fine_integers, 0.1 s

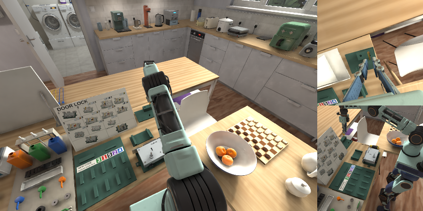R 720 -117 126, 4 1 -100, 6 -100 -1, 18. Base. Camera -5 104 772, 67 -27 -69, -37 -93 0
71970,-11702,12578,-31268,-991,-555,1777,0,0,0

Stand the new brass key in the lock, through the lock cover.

72038,-11709,12511,-31270,-986,-542,1779,1137,107,0
